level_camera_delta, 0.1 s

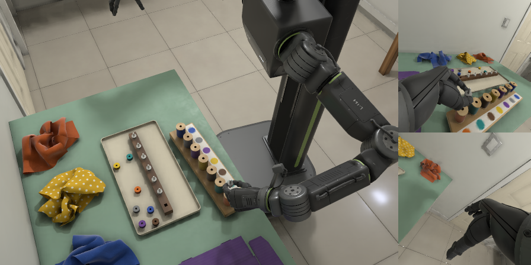R -247 817 1169, 0 100 0, -96 0 -29, 81, tips 13 -10 103, 18 89 104, 3 90 105, -11 90 102, -24 88 86. L 87 929 535, -27 61 75, 94 0 34, 4, tips 13 -27 104, 13 -50 105, 6 -38 53, -9 -35 47, -18 -35 43. Base. Camera 1065, 0 79 61, 100 0 0

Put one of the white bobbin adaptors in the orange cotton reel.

R500500500500500500500 L500518500500500500496t501486495i502514495m500500500r500500500l500500500 B500500500
